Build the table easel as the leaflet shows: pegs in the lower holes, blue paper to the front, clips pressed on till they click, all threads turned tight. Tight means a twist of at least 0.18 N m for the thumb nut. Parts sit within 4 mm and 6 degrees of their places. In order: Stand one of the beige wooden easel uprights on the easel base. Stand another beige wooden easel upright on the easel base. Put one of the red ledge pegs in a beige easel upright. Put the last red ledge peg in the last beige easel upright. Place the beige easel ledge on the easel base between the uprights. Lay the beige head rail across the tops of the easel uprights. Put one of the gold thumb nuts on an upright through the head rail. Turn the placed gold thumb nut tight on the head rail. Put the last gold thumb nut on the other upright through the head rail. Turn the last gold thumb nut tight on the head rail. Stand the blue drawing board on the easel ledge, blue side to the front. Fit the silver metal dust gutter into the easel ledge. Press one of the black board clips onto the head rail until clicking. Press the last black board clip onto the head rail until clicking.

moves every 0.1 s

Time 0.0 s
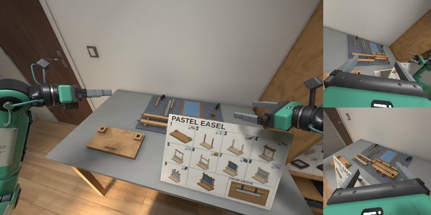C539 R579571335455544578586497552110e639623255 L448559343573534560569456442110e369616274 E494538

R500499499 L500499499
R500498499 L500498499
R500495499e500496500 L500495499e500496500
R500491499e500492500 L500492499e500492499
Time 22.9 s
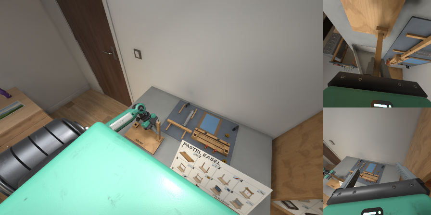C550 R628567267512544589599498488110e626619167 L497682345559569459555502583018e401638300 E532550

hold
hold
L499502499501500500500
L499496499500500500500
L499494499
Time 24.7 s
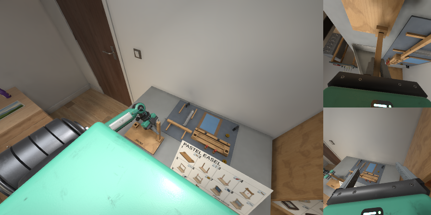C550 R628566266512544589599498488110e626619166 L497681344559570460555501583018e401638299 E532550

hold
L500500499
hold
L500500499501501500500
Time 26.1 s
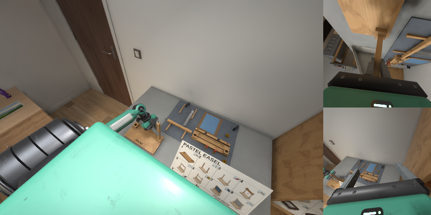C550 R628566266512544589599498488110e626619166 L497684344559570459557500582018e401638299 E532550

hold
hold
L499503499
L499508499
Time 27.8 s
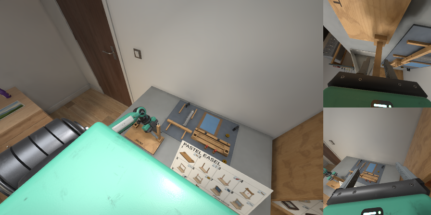C550 R628566266512544589599498488110e626619166 L497691344560569459556500583042e404640297 E532550

L498497501
L495494503
L491490505
L489486508
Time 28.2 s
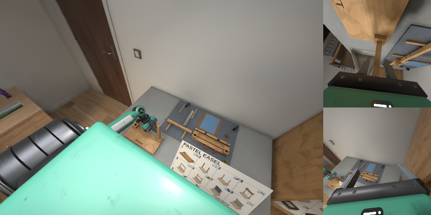C550 R628566267512544589599498488110e626619167 L495689345560569460556500583042e402639298 E532550

L489482514
L492480520
L503484526
L515490531
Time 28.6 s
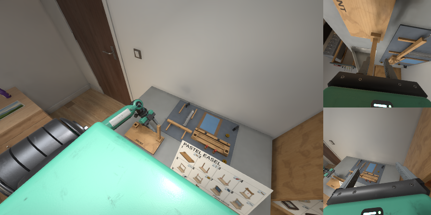C550 R628566267512544589599497488110e626619167 L493682354559569459556500583042e402637304 E532550

L528499533e535506527
L536506532501499500500e543507527
L542512529e547506525
L543516526501499501500e548503523
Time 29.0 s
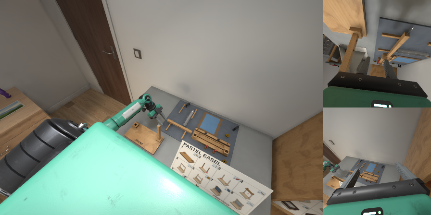C550 R628566266512544589599498488110e626619166 L507684367560569460556500583042e419639315 E532550

L543520521500498501500
L542522517
L537523512
L531522507501499500500
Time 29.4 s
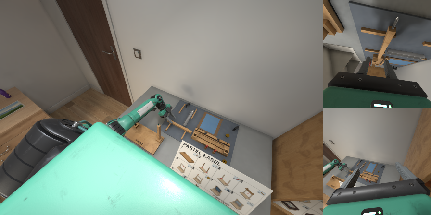C550 R628566266512544589599498488110e626619166 L526694375560570460555501584042e439639323 E532550

L521517502
L511510500501499500500
L504505499
hold
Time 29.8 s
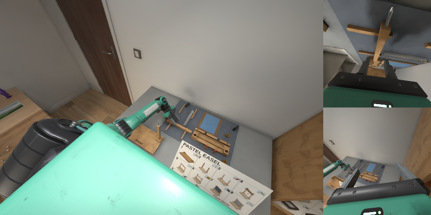C550 R628566266512544589599498488110e626619166 L532699376560570461554500584042e445639324 E532550

L499499500
hold
L499499500500500500490
L500501499
L502505497
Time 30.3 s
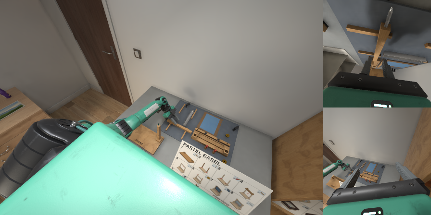C550 R628566266512544589599498488110e626619166 L532700376560570461554500584032e446639324 E532550

L504510496
L507514495
L509516493500500501500
L509516492
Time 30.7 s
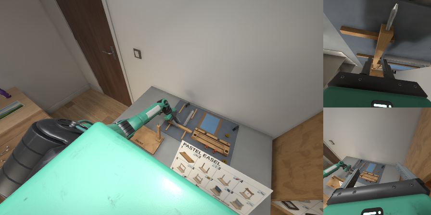C550 R628566266512544589599498488110e626619166 L536706374560570461554501584032e450639324 E532550

L508513493
L507510494
L504506496
L502503498
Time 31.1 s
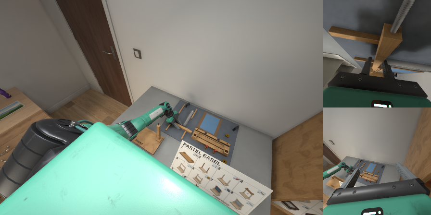C550 R628566266512544589599498488110e626619166 L539710372559570461554501584032e453640323 E532550

L501501499
hold
hold
hold
L499499499500500499468
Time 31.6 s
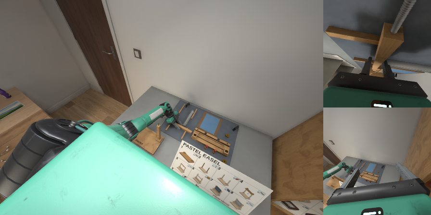C550 R628566266512544589599498488110e626619166 L539711371559570461554501584032e454640323 E532550

hold
L499499500500500500500
hold
L499498500
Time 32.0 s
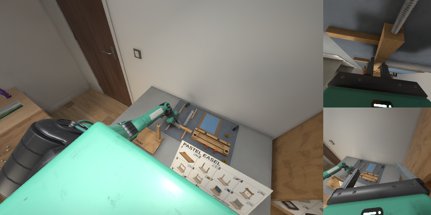C550 R628566266512544589599498488110e626619166 L539711372560570461554501584018e454640323 E532550

L499495499
L499490500501501500500
L499484501501502499500
L500480502503504497500e497499501
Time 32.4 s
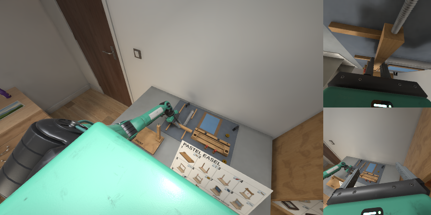C550 R628566266512544589599498488110e626619166 L539707372559570461555500584018e452640323 E532550

L500477504506507496500e498499502
L500476507508510495500
L499477509510512494500
L497478509511513493500
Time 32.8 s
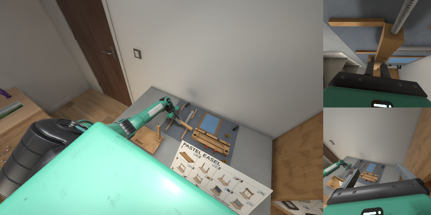C550 R628566266512544589599498488110e626619166 L540698375559571461565486574018e450638325 E532550

L494478509511513492500
L491478508510513492500
L489480508510513493500
L487481508511513493500
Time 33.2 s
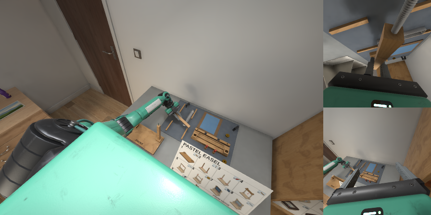C550 R628566266512544589599498488110e626619166 L537689379559570461576468557018e446636328 E532550

L485482507511513493500
L483483506511513492500
L482484505511513492500
L480486505511513493500
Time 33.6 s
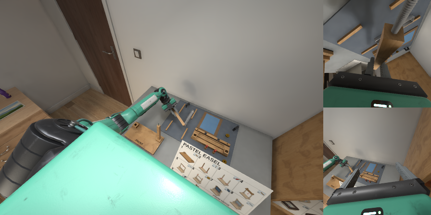C550 R628566266512544589599498488110e626619166 L530682382560570461580451534018e440634330 E532550

L479487504511513493500
L478488504511513493500
L478488504511513493500
L478489503511513493500
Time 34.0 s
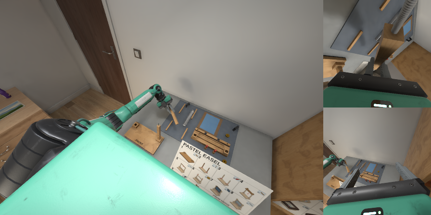C550 R628566266512544589599498488110e626619166 L521677384559570461579439509018e432632331 E532550

L477490503511513493500e487498499
L477492502511513493500
L477492501511513493500
L476492501511513493500
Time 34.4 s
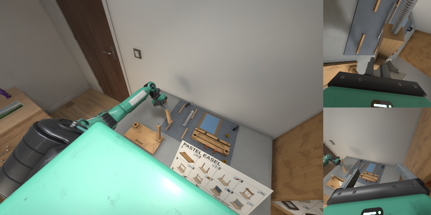C550 R628566266512544589599498488110e626619166 L511673385559571461571431483018e425630330 E532550

L476494501511513493500
L476494501511513493500
L476494500510513493500
L476495500510513493500
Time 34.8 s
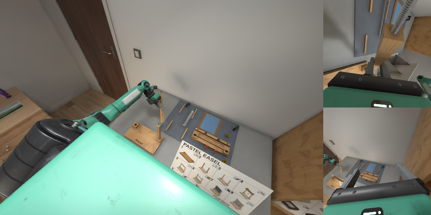C550 R628566266512544589599498488110e626619166 L501671386559571461558429459018e417628329 E532550

L476496500511513493500
L475496499511513493500
L475497498511513493500
L476497499511513493500
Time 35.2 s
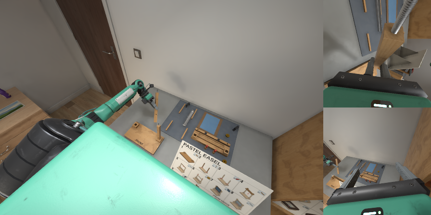C550 R628566266512544589599498488110e626619166 L491670386559571461540433438018e410626328 E532550

L476498498511513493500
L476497498511513493500e487497494
L475498497511513493500e488497493
L475499496511514493500
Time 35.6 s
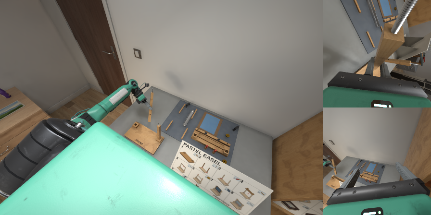C550 R628566266512544589599498488110e626619166 L480669385559571462519441421018e403624325 E532550

L476500496511514493500
L476500496511513493500
L476500496511513493500
L476502495511513493500
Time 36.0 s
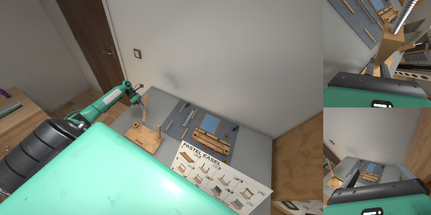C550 R628566266512544589599498488110e626619166 L470670384559571461496455411018e397622322 E532550

L477502494511513493500
L477503493511513493500
L477504493511513493500
L478505492511513493500
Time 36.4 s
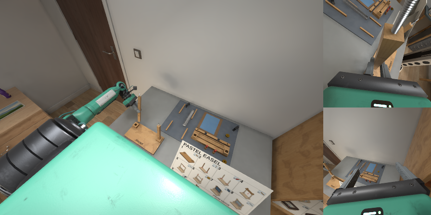C550 R628566266512544589599498488110e626619166 L460671381560570462474472408018e391619318 E532550

L480506490511513493500
L481507489511513494500
L482509488511513494500e492502488
L485510489509511494500
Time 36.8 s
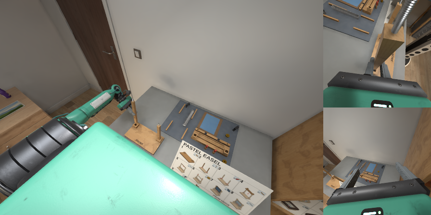C550 R628566266512544589599497488110e626619166 L452675377559571462455491411018e386619313 E532550

L490512490507509495500
L493510493505506497500
L496507496
L499504498501501500500
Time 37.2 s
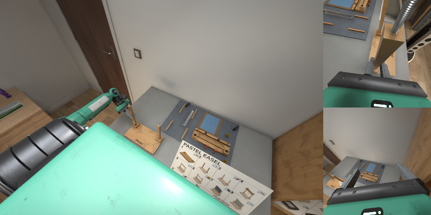C550 R628566266512544589599497488110e627619166 L448679375560570462446499416018e385620310 E532550

L500501499
hold
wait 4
L500499498
hold
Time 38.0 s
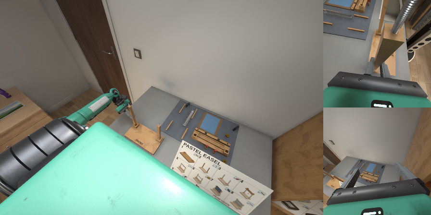C550 R628566266512544589599497488110e627619166 L449680374559571462446500416018e385620310 E532550

L500499499
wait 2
L501500499
L502502499
L502503499
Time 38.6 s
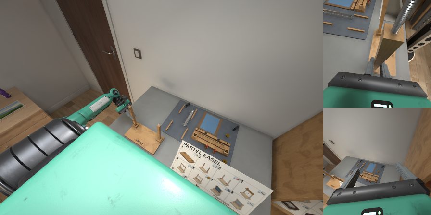C550 R628566266512544589599497488110e627619166 L449680374559571462446500416018e386620311 E532550

L501502499499499500500
L500501499
L500500499500500500500
hold
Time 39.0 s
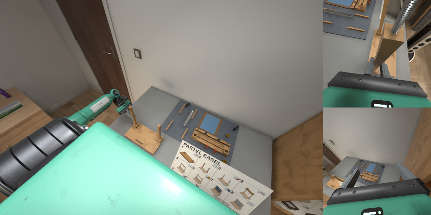C550 R628566266512544589599497488110e627619166 L449682374559570461446499416018e386621311 E532550

hold
hold
hold
L500498498
hold
hold
L500499499
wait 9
L500499498
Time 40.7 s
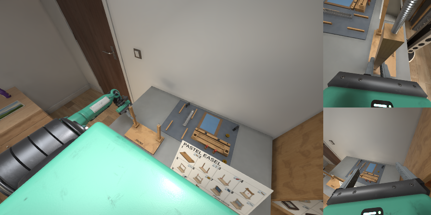C550 R628566266512544589599497488110e627619166 L449681374559570461446499416018e386621310 E532550

hold
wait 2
L500500499
L500502499
L500504499
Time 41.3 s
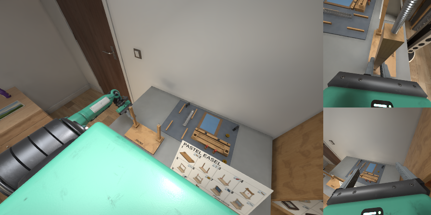C550 R628566266512544589599497488110e627619166 L450682374559570461446499416018e386621310 E532550

L499505499
L499506499
L500507499
L500507499
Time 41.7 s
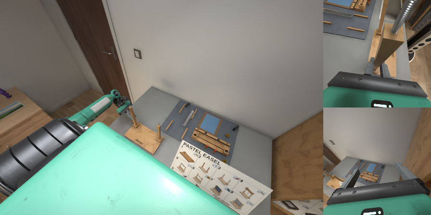C550 R628566267512544589599498488110e626619167 L449682375560570461446499416018e387621312 E532550

hold
hold
hold
L500501499
